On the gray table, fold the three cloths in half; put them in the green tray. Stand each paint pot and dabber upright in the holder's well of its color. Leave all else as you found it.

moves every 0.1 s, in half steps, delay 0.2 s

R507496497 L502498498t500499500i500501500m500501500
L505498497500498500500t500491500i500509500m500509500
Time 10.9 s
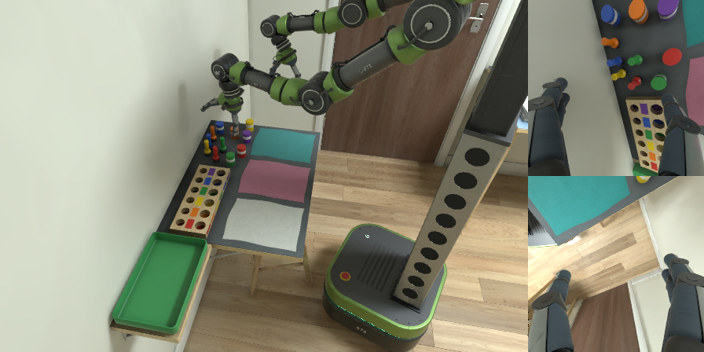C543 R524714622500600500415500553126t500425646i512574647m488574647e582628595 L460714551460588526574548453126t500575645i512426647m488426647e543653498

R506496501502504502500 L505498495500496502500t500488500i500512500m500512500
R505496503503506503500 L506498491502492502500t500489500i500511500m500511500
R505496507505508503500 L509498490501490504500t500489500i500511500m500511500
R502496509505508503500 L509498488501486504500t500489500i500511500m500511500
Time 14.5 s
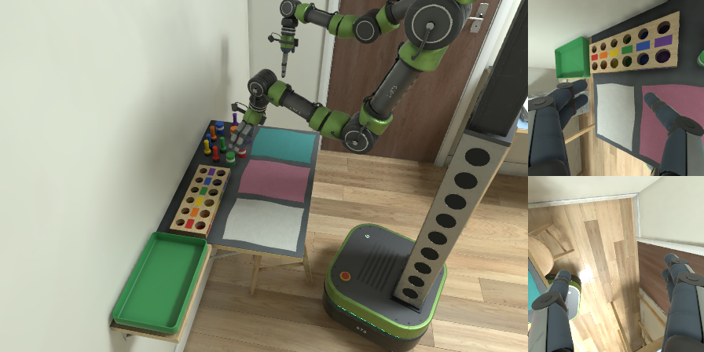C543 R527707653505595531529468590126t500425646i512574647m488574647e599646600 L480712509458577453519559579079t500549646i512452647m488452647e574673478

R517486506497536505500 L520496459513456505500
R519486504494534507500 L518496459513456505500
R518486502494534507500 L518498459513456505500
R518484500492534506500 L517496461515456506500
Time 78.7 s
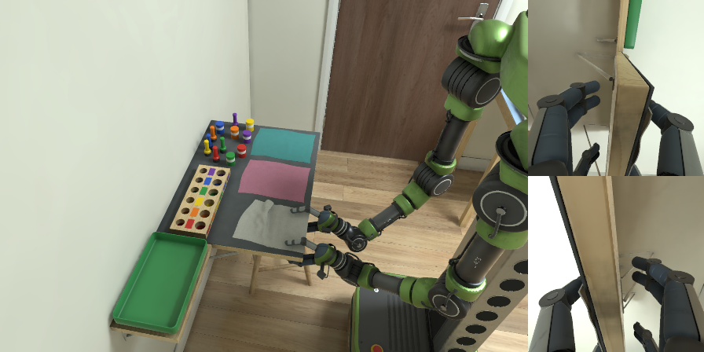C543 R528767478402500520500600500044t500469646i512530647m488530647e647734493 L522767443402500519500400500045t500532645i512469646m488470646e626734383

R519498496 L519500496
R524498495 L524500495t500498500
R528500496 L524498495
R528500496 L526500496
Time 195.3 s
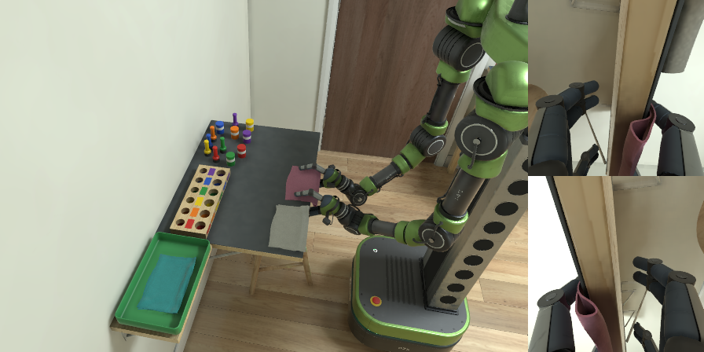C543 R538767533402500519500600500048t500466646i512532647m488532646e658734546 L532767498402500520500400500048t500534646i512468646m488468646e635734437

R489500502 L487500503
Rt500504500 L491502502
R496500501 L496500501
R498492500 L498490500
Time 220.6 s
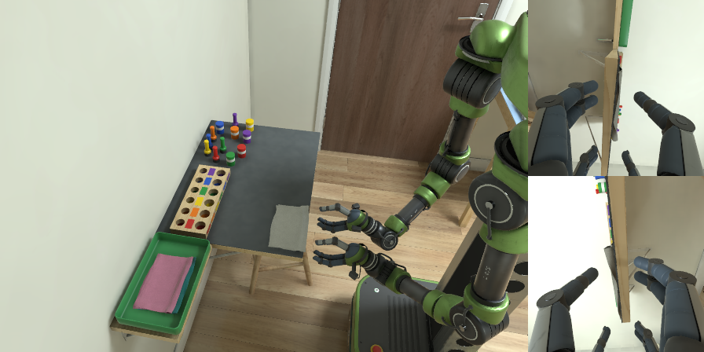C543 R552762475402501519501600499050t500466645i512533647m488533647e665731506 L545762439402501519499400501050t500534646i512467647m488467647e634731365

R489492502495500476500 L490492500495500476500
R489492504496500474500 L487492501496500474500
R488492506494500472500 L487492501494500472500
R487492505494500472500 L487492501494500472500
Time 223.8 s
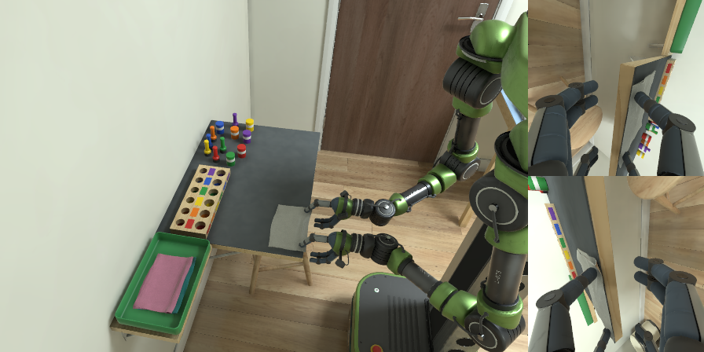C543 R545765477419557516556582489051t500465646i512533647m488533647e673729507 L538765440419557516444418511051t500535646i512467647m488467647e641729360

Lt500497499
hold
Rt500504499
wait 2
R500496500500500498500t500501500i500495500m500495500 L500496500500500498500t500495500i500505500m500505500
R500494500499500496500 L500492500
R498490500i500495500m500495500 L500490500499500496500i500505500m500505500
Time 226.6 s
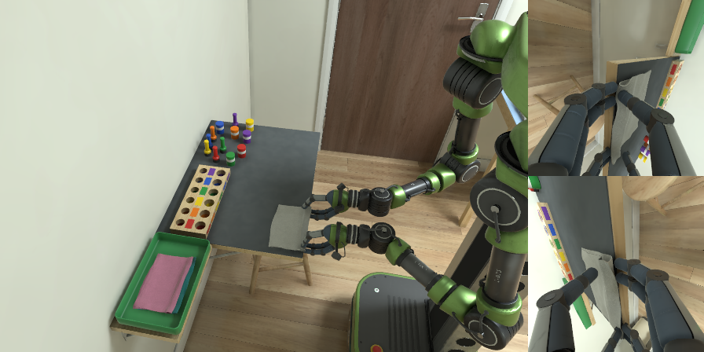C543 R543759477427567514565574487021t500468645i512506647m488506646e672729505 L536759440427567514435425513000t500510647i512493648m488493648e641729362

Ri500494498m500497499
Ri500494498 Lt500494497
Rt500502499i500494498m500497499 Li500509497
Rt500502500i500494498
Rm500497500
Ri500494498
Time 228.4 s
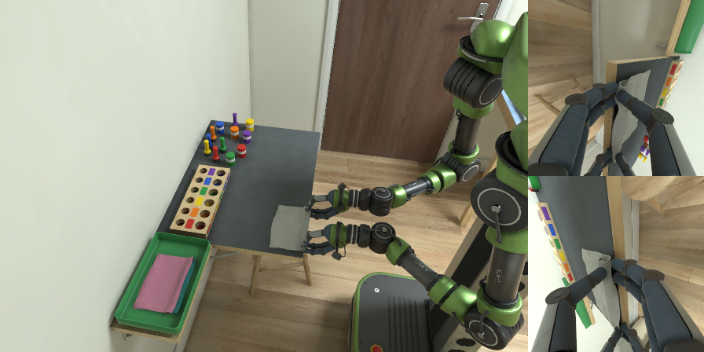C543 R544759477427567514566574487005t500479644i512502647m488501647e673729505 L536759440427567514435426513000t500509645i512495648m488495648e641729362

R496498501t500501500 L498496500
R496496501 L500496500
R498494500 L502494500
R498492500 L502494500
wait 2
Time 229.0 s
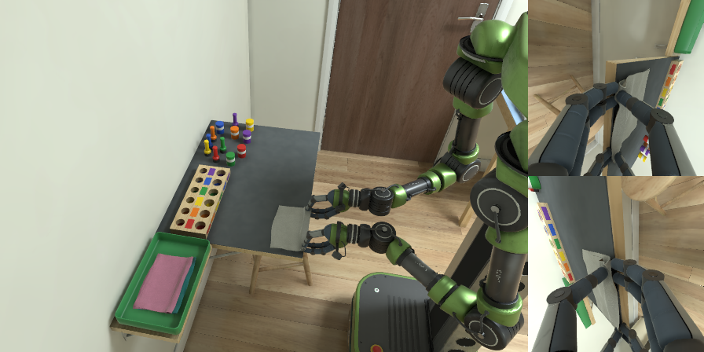C543 R544759477427567514566574487004t500480644i512501647m488502647e673729505 L536759440427567514435425513000t500509645i512496648m488496648e641729362

hold
hold
hold
Rt500501500
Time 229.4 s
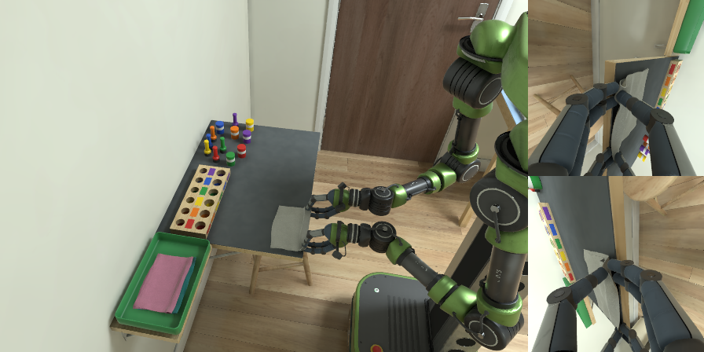C543 R544758477427567514566574487001t500481644i512496645m488502647e673729505 L536758440427567514435425513000t500509645i512496648m488496648e641729362

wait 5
R498496500 L500496500
R498492498500500500500 L502492500
R498484498 L502484500
R501482496t500501500 L502480500500500498500
R502478498t500502499i500498500m500497499 L500478500t500493497i500508496
R500478498500500498500t500503498i500498499 L498476502t500492497i500509496m500508496
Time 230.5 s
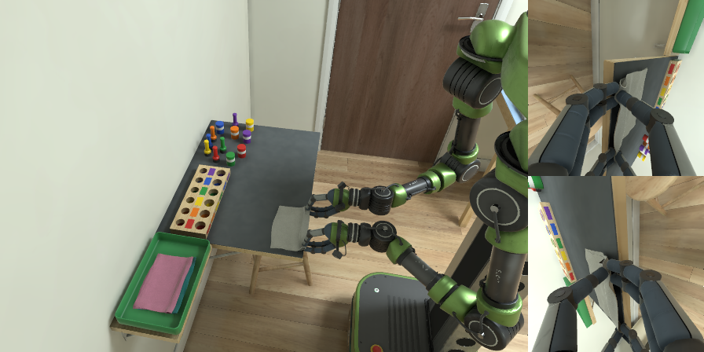C543 R543757477427567514566574487000t500481644i512496645m488497645e672729505 L536757440427567514435425513000t500509645i512496648m488497648e641729362

R498478500t500504498i500497498m500496498 L498476502500500498500m500509496
R496476501t500505498i500497498 L496478501t500491496i500510495m500510495
R498480502500500498500i500497498 L496480501t500490496
R498484502t500506498i500496498m500495497 L496486499t500489495i500511495m500511495
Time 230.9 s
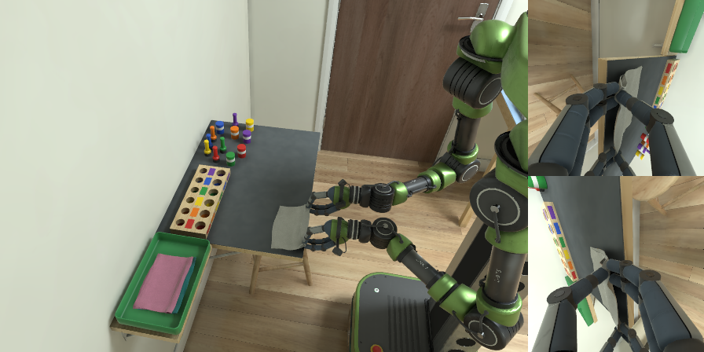C543 R543753477428567514566574487000t500481644i512496644m488496645e672729505 L536753441428567514434426513000t500509645i512496648m488497648e641729362

Rt500507498i500495498 L498490500t500488495i500512495
Rt500508498m500494497 L500494500t500488494i500512494m500512494
Rt500508497i500494497m500494497 Lt500487494i500513494m500513494
Rt500509497i500493496m500493496 Lt500486493m500513493
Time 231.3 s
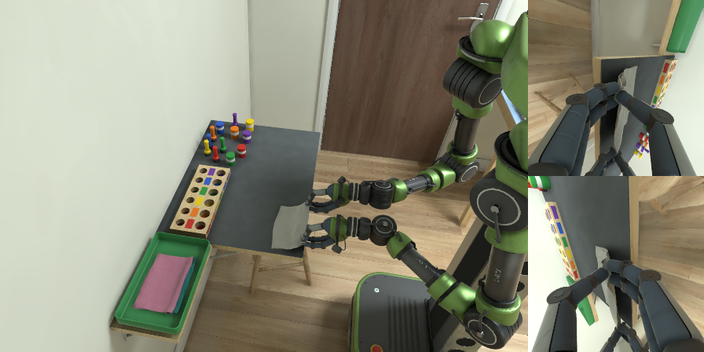C543 R542751477428568514567573487000t500482644i512496645m488496645e672729505 L535751441428568514434426513000t500509645i512496648m488497648e641730363

Rt500510496 Lt500485493i500514493m500514493
Ri500492495m500492495 Li500515493
Rt500511495m500491495 Lt500484492i500515492m500515492
R500496500t500512495i500491495 L500498500t500483492i500516492
R500492500t500513495m500490495 L498492500t500482491m500516492
R498482500i500490494m500490494 L496482501498500498500i500517491m500517491
R494472501498500500500t500514494m500489494 L491470502t500481490
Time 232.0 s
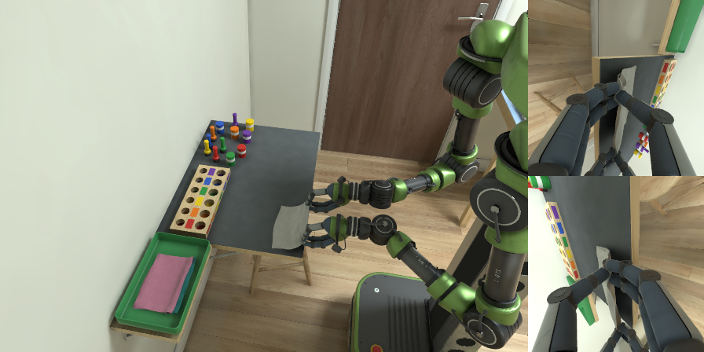C543 R542751477428568514567573487000t500482643i512495644m488496644e671729505 L535751441428568514434426513000t500509645i512497647m488497647e641730363

R489462502498500498500t500515494i500489494 L487460503t500480489i500518490m500518490
R483452502i500489493m500488493 L483452504i500519490
R479446503t500516493i500488493 L478446505500500498500t500479489m500519490
R474442504500500498500t500517492m500487492 L472442506t500478488i500520489m500519489
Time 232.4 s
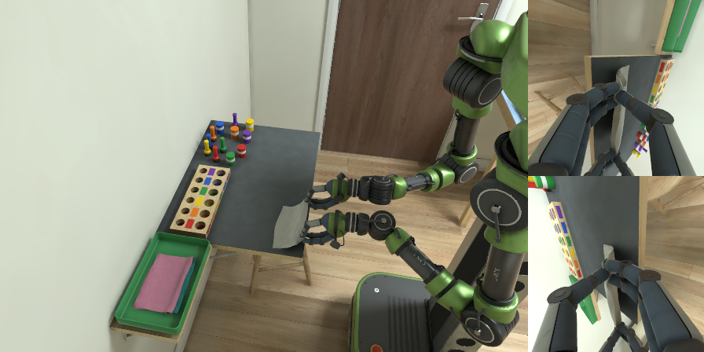C543 R541746477429569514567573487000t500483643i512495644m488495644e671730504 L534746441429569514433427514000t500508645i512497647m488498647e640730365

R470442505t500518492i500487492 L468440507498498498500t500478487m500520489
R468444505498500498500i500486492m500486492 L465442508498500498500t500477487i500521489
R464446506t500519491m500486491 L463442508t500476486i500522488m500521488
R461448508498500498500i500485491m500485491 L461444508500500498500
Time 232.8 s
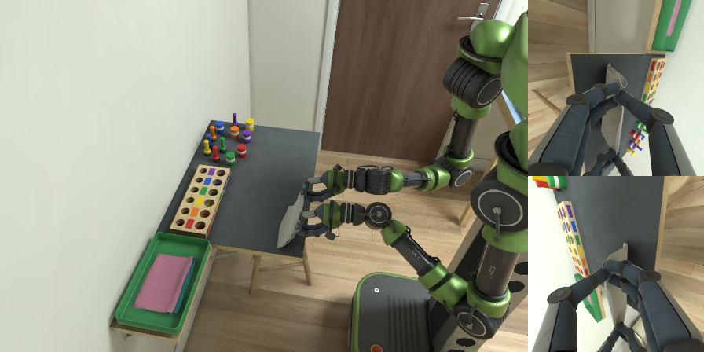C543 R537738478429569514568572487000t500483643i512495644m488495644e666731501 L529737442429569514432428513000t500508645i512497647m488498647e637731369

R459450507t500520490 L459446507t500475485i500523487m500522487
R459452509t500521490i500485490m500484490 L457448509
R459454509t500522490i500484490 L455452508t500474484i500524486m500523486
R459458507t500522489i500484489m500483489 L457456507t500473483
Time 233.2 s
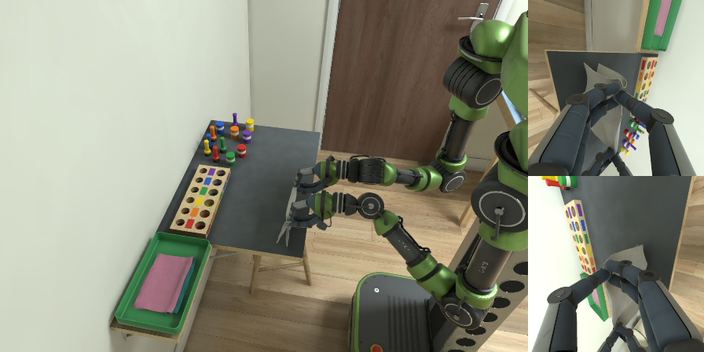C543 R530729479430571513569571486000t500483643i512494644m488495644e658733497 L522728444430570514431429513000t500508644i512497647m488498647e632733377

R464464506 L461464508m500524486
R472472506 L470472505
R481480504 L479480503
R489488502 L489486502
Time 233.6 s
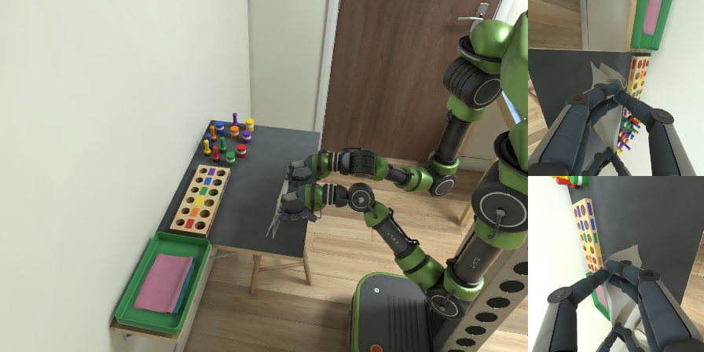C543 R523723480430571513569571486000t500483643i512494644m488495644e650734493 L515722445430570514431429513000t500508644i512497647m488499647e625734384

L496492501
hold
hold
hold
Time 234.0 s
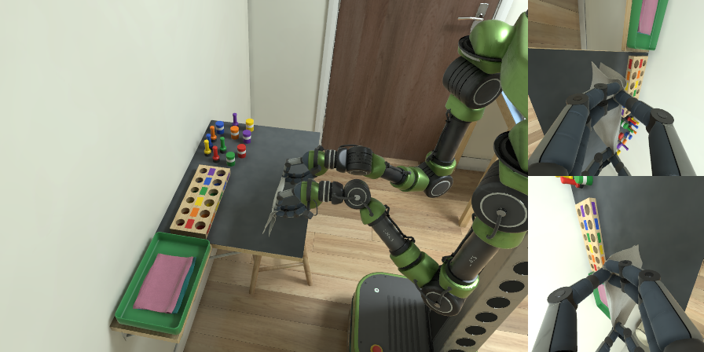C543 R521721481430571513569571486000t500483643i512494644m488495644e646734492 L513720445430570514431429513000t500508644i512497647m488499647e622734386

hold
hold
hold
hold
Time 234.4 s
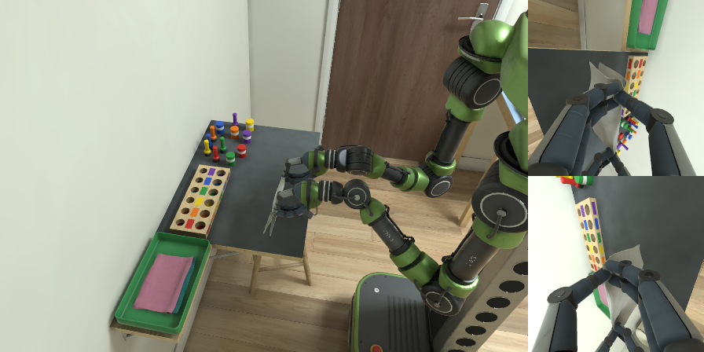C543 R521721481430570513569571486000t500483643i512494644m488495644e646734492 L513720446430570514431429513000t500508644i512497647m488499647e622734386

hold
hold
hold
hold
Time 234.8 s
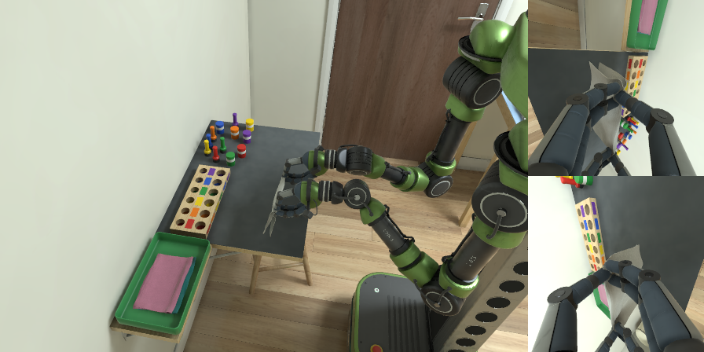C543 R521721481430571513569571486000t500483643i512494644m488495644e646734492 L513720446430570514431429513000t500508644i512497647m488499647e622734386

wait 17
B501501500
B503507500
B508517500
B514527500
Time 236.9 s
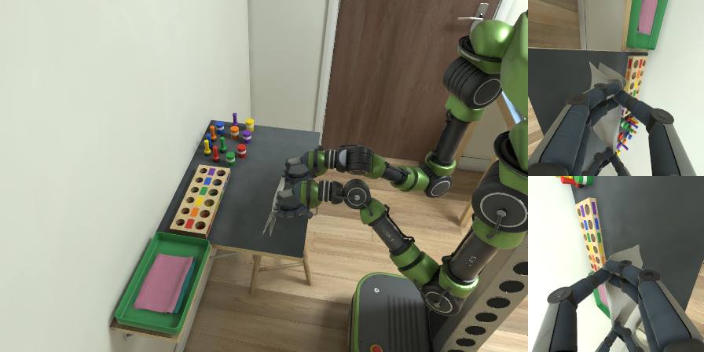C543 R521721480430570513569571486000t500483643i512494644m488495644e645734491 L512719445430570513431429514000t500508644i512497647m488499647e621734385

L498502491500500498500 B519536501
B522544501
R498500498 B525551501
B528556501
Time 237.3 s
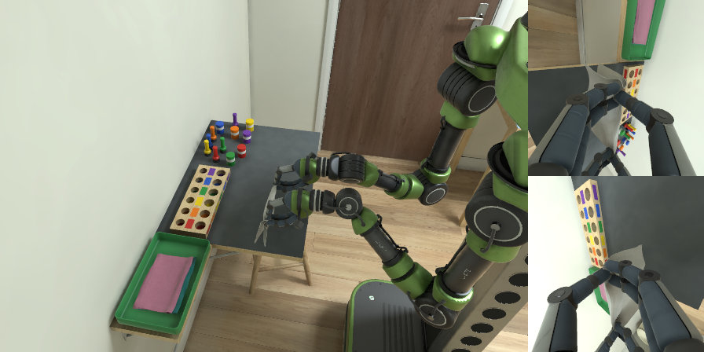C543 R512721469430570513569571486000t500483643i512494644m488495644e638734483 L504720434430571513431429513000t500508644i512497647m488499647e614734377

B530559501
B530559501
L500498498 B529558501
B528556500
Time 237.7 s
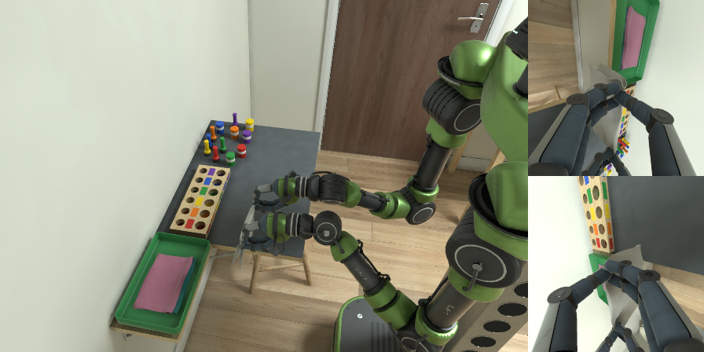C543 R495721448430571513569571486000t500483643i512494644m488495644e622734462 L487720412431571513430429513000t500508644i512497647m488499647e598734356

B526552500
B523545501
B518537501
R503498505500500500500 B514528500
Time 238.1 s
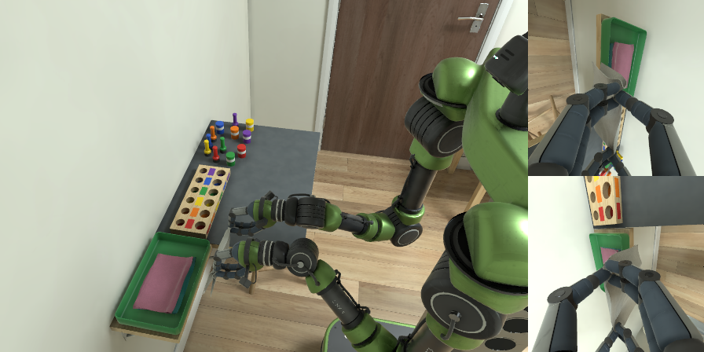C543 R477721424430571513569571487000t500483643i512494644m488495644e602734437 L469720389431571513430429513000t500508644i512497647m488499647e578734331

R505498505 B509518500
B504508500
hold
hold
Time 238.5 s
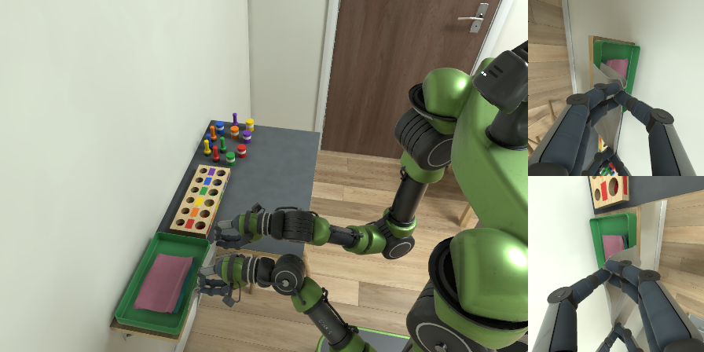C543 R471721417431571513569571487000t500483643i512494644m488495644e597734430 L463720381431571513430429513000t500508644i512497647m488499647e573734324

hold
hold
hold
hold
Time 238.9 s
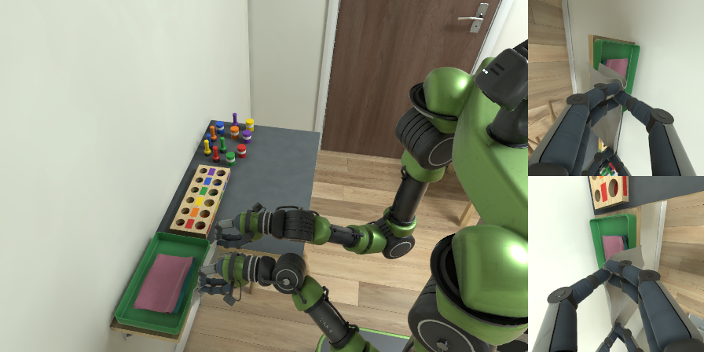C543 R472721418430571513569571487000t500483643i512494644m488495644e596734430 L463720382431571513430429513000t500508644i512497647m488499647e573734324

hold
hold
hold
hold
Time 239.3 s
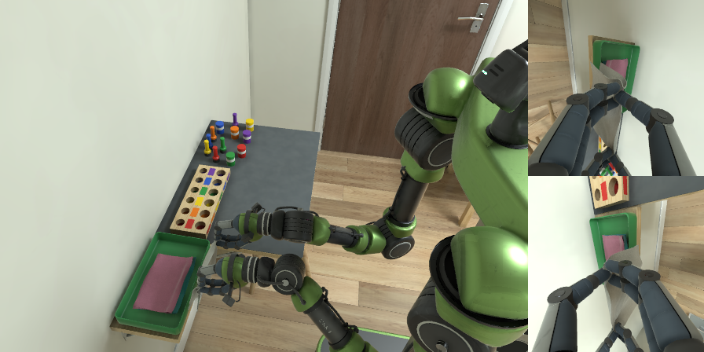C543 R471721417430571513569571487000t500483643i512494644m488495644e596734430 L463720382431571513430429513000t500508644i512497647m488499647e572734324

hold
hold
hold
hold
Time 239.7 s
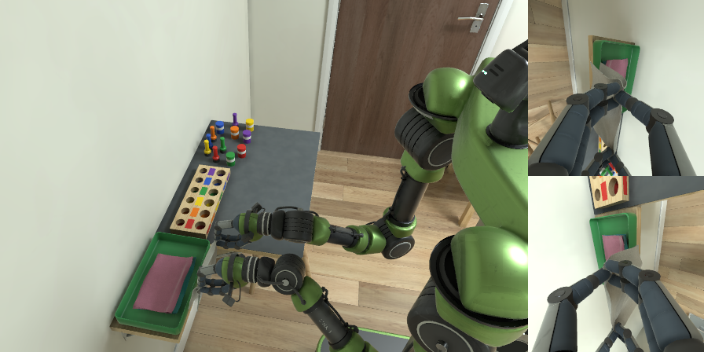C543 R471721417430571513569571487000t500483643i512494644m488495644e596734430 L463720382431571513430429513000t500508644i512497647m488499647e572734324

hold
hold
hold
hold
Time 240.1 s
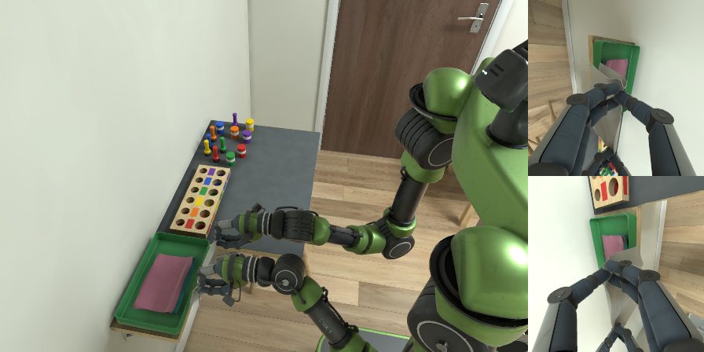C543 R471721417430571513569571487000t500483643i512494644m488495644e596734430 L463720382431571513430429513000t500508644i512497647m488499647e572734324

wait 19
R500498500 L500498500
R494496501 L494496501
R485494503500500498500 L485494503500500498500
R474490504 L474492504
R463488508499500496500 L463488508499500496500
R453484510499500496500 L451486509499500496500
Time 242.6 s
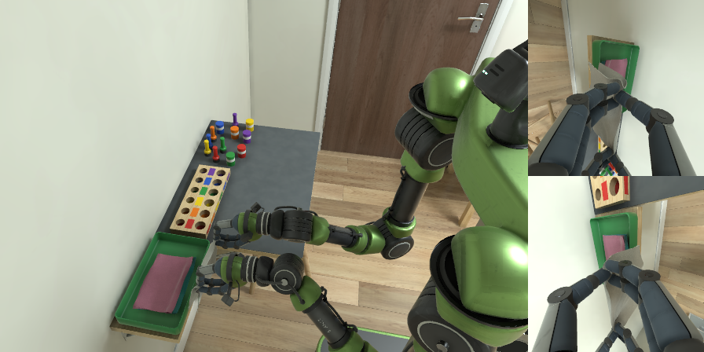C543 R470721418431571513570571487000t500483643i512494644m488495644e595734429 L462719382431571513430430513000t500508644i512497647m488499647e572733324

R442484511499500494500 L440484511497500493500
R431484513497500493500 L431486513497502493500
R423486515498502491500 L423486515498502491500
R418488516498502491500 L418490516500502492500
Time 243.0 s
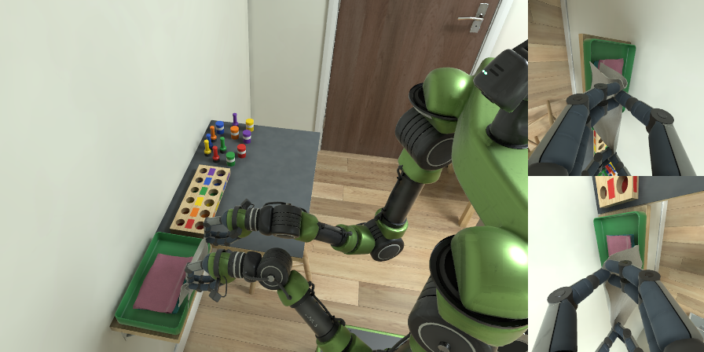C543 R463719419433573513571569486000t500483643i512494644m488495644e586733427 L455718384433573512428432514000t500508644i512497647m488499647e565733329

R416492518498500489500 L414492515498500489500
R416496518499500487500 L414498517499500487500
R416500518497500487500 L414500517497500487500
R418506516497500487500 L416506516497500485500
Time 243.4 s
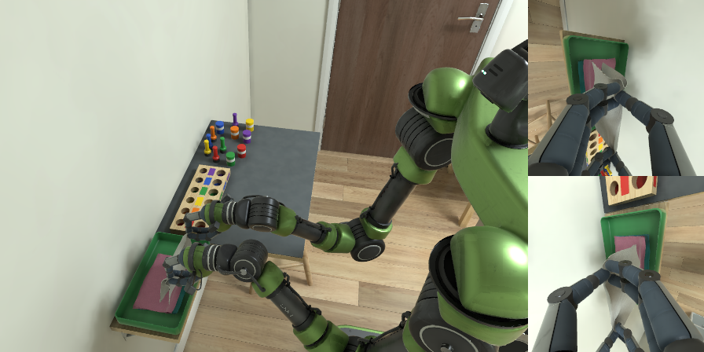C543 R450718422437576512575565485000t500483643i512494644m488495644e572730425 L442716386437576512425435515000t500508644i512497647m488499647e552730336

R421510515497500487500 L421510515497500485500
R427514512497500487500 L427514514499500487500
R436516512497500487500 L436518512498500489500
R446520510 L444522510498500491500
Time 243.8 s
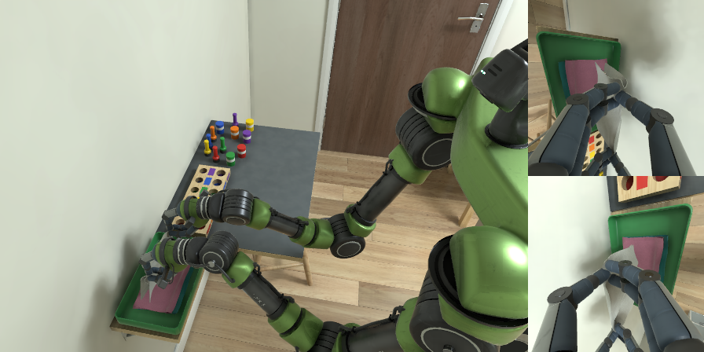C543 R436719424443581511580558484000t500483643i512494644m488495644e558725425 L427718389443582511420442516000t500508644i512497647m488499647e539724343

R455524508499500494500 L455526508500500492500
R465526508499500496500 L464526506499500494500
R472526506499500496500 L472524506
R478522505499500496500 L479522503498500498500
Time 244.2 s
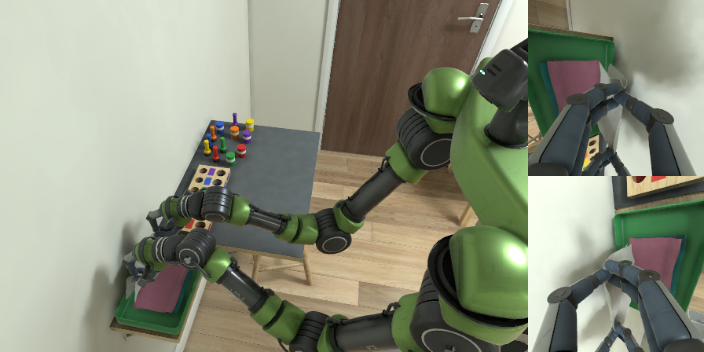C543 R425723426449585510584552484000t500483643i512494644m488495644e547719425 L417722391449585510416448516000t500508644i512497647m488499647e529718346

R485518503 L485518503
R494514501 L494514501500500498500
R502512500 L502514500
R509514498 L509516498
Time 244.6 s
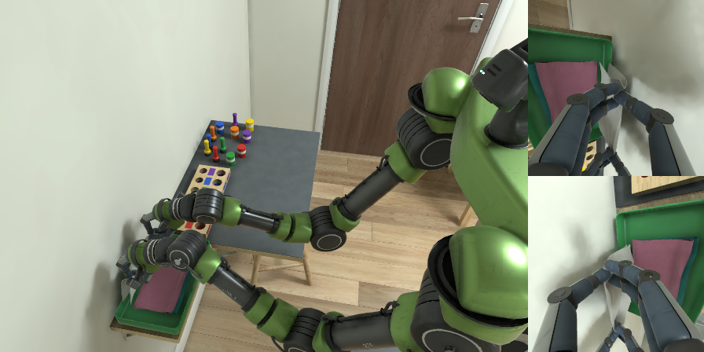C543 R422727427451586510585550483000t500483643i512494644m488495644e545718425 L413726392450586509415450517000t500508644i512497647m488499647e527717346

R515518497 L513520497
R520522494 L521522497
R526526494498500498500 L526524496498502498500
R534524493499500496500 L534524493
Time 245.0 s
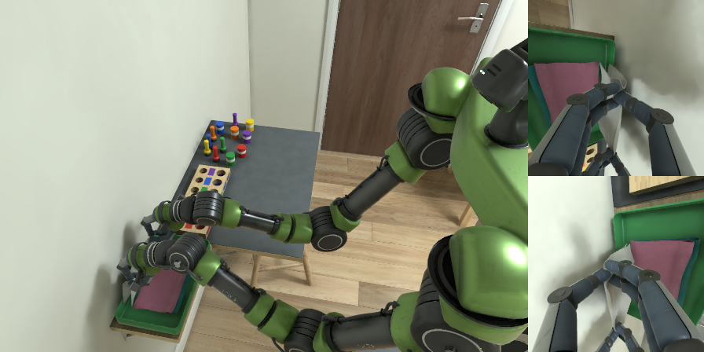C543 R422729427451586510585550483000t500483643i512494644m488495644e546719425 L414728392451587510415450516000t500508644i512497647m488499647e528718346

R538524494499500494500 L539524492499500496500
R543524493 L541524493499500496500
R541526493499500494500 L541526493499500494500
R541530493499500494500 L539530492499500494500
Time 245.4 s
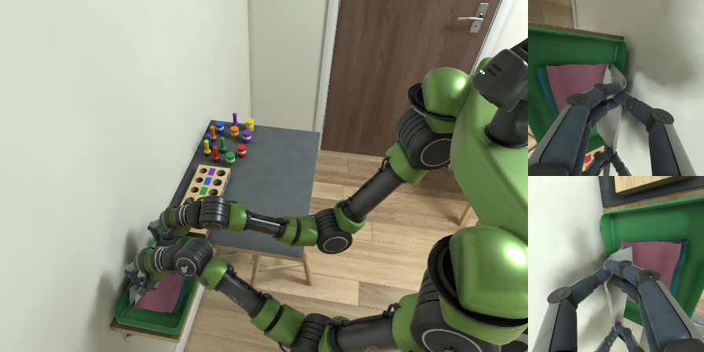C543 R428734426453588509586548483000t500483643i512494644m488495644e552722425 L419733391452587509414452517000t500508644i512497647m488499647e534721344

R537532492499500494500 L539532492499500494500
R536534494499500494500 L536534494499500494500
R534532493499500496500 L534534493499500494500
R532532493499500496500 L532532495499500496500
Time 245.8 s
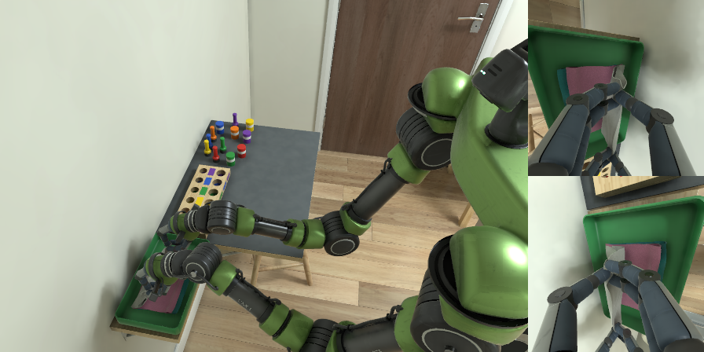C543 R434739425455589509587545483000t500483643i512494644m488495644e557725425 L425738390455589509413454517000t500508644i512497647m488499647e538724342

R528530494 L530532495
R526528494498500498500 L526528496498500498500
R522526495 L522524495
R517520496 L517518496
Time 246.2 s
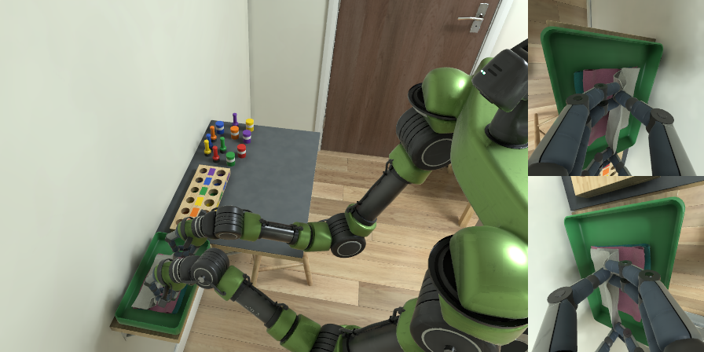C543 R439745424457590508588543483000t500483643i512494644m488495644e561727426 L430744389457590509412457517000t500508644i512497647m488499647e542726340

R513516499500500498500 L513514497
R508508500
hold
hold
